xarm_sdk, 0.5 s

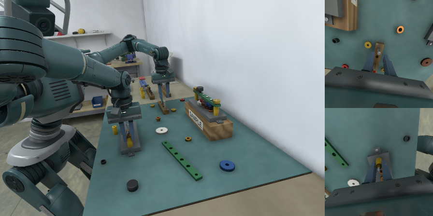R 355 -71 59, 0 0 -100, -93 -38 0, 17. L 435 268 99, 0 0 -100, -93 -38 0, 26. Base. Camera 595 -593 384, -19 91 -37, 98 17 -8
right.set_servo_cartesian([355.1, -70.8, 58.5, -179.9, 0.0, -67.9])
right.set_gripper_position(129)
left.set_servo_cartesian([434.5, 267.9, 98.8, -180.0, 0.1, -67.8])
left.set_gripper_position(199)
base.move(0.0, 0.0, 0.0)

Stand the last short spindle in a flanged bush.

right.set_servo_cartesian([354.3, -70.2, 58.7, -179.9, 0.0, -67.9])
right.set_gripper_position(214)
left.set_servo_cartesian([434.7, 268.0, 68.2, -180.0, 0.2, -67.8])
base.move(0.1, 0.1, 0.0)
